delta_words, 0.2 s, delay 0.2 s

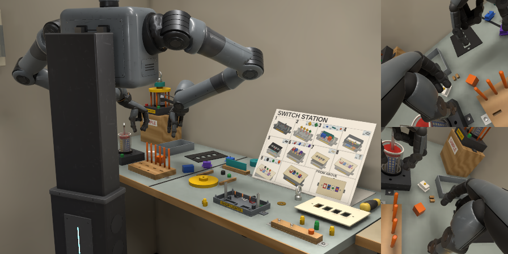R -81 423 1824, -15 99 -4, -14 2 99, 46, tips 16 4 123, 27 88 125, 6 44 75, -13 40 66. L -228 414 1866, 1 100 -1, -74 0 -67, 27, tips 17 -23 124, 25 -66 125, 6 -67 125, -13 -40 67. Base. Camera 581, 0 21 98, 100 1 0

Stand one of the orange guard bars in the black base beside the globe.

R right 65 down 6 near 80 cw 4 tipright 4t500500500i499500500m500500500r500500500 L right 37 down 11 near 31 ccw 1 close 6t500496500i500502500m500503500r500500501 B500500500
